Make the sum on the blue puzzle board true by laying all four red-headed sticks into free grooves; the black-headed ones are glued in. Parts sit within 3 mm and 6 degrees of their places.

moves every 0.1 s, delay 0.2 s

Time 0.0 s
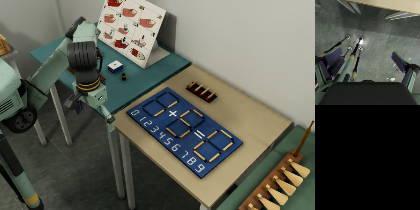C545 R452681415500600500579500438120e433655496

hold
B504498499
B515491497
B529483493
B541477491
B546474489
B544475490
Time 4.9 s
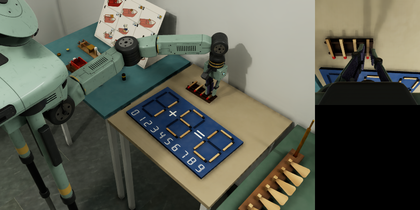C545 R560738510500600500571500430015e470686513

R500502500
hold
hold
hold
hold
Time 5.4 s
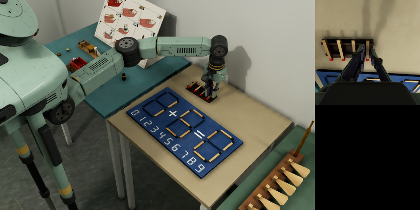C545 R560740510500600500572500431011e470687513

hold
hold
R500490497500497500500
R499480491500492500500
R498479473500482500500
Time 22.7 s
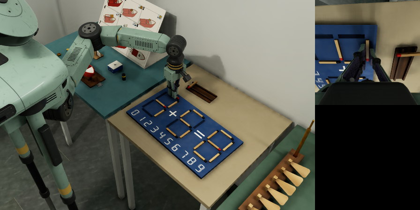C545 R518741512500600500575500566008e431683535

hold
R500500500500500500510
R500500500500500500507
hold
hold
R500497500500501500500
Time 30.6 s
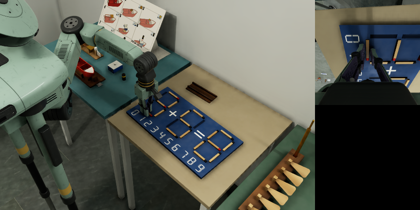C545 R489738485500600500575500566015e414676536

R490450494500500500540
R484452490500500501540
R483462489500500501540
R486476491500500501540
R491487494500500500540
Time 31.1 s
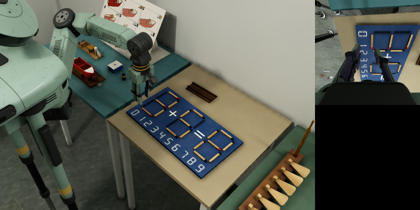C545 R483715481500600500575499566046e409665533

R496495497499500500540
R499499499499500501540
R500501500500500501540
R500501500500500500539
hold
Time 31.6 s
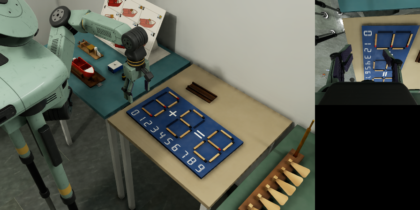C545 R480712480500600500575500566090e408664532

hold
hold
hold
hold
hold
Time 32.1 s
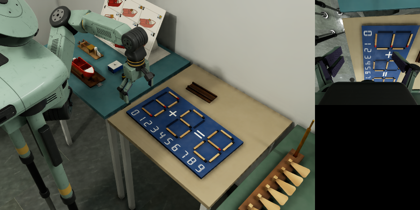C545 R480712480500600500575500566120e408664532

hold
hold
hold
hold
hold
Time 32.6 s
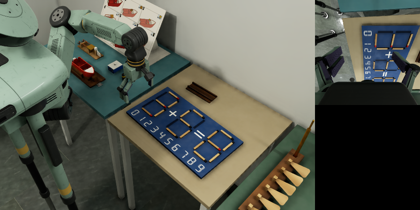C545 R480712480500600500575500566120e408664532

hold
hold
hold
hold
hold
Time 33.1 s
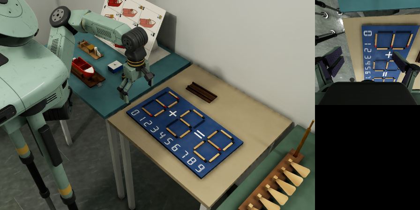C545 R480712480500600500575500566120e408664532

done
